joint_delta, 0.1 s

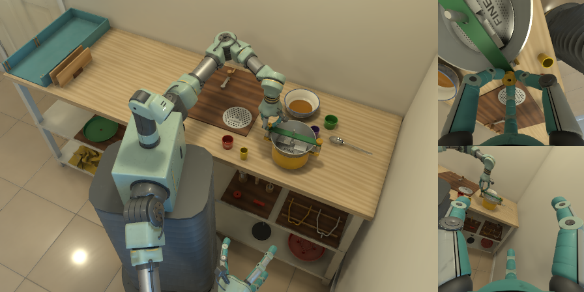R joints 23 61 30 108 -76 98 -148, 379 -344 397, 37 92 -10, 93 -37 -4, 142, tips 0 -82 147, 71 41 147, -71 41 147. L joints 109 66 -103 118 -117 110 -93, 407 338 156, 0 0 -100, -34 -94 0, 19, tips 0 15 146, 17 -11 145, -15 -9 146. Torso joints 353. Base. Camera 358 -790 1421, -9 62 -78, 99 12 -2

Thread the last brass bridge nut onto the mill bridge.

L527498465501514482139485t501491496i484510491m517506492 B500500500
